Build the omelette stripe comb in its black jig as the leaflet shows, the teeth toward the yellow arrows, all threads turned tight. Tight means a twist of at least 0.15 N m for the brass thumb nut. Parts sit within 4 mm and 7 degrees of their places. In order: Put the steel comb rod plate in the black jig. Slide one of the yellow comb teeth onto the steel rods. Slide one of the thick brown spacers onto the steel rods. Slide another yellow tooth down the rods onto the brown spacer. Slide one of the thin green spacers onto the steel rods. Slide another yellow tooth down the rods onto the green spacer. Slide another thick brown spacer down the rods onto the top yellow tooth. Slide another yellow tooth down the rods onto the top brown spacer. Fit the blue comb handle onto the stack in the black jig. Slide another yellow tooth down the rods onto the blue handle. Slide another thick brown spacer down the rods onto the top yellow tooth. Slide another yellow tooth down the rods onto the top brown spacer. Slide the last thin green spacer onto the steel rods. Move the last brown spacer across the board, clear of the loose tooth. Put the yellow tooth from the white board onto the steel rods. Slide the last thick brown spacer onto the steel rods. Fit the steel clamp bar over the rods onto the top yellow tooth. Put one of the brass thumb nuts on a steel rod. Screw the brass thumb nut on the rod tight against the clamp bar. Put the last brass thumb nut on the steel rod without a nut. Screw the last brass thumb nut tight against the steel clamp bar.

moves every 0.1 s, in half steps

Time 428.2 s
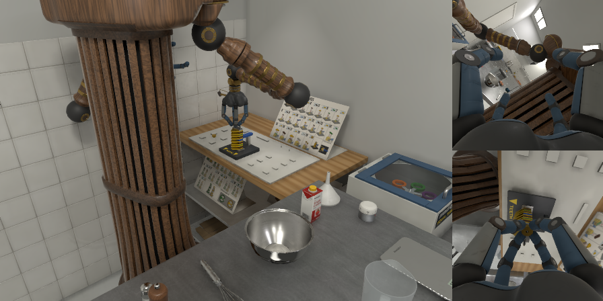C526 R509671683500600500600500505018t500481678i518500677m500519677r480500678e572609601 L434583667566470431503410543138t500579679i578500679m500421679r422500679e319637645

R500500497500526500500
R500500497500540500500
R498502499501544498500i476503485r524497485e478528493
R498500499501544498500i476505485m497477486
R498500499500544500500i476507485m495477486r523493486
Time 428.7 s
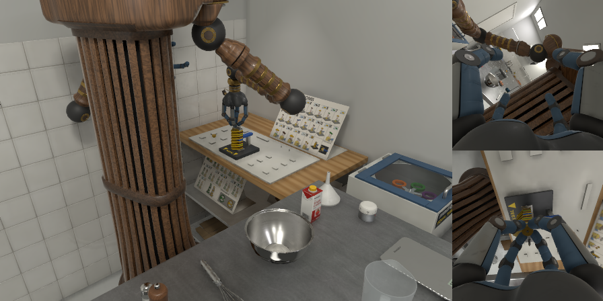C526 R509671683500600500596500471017t500481678i518496677m504518677r481504677e567616598 L434583667566470431503410543138t500579679i578500679m500421679r422500679e319637645

R500500500500544500500
R501500498498544499500i476510485m492477486r523490486e474528495
R500500497500536497500
R500500497501520498500i476511485m489478486r524488485
Ri478510486
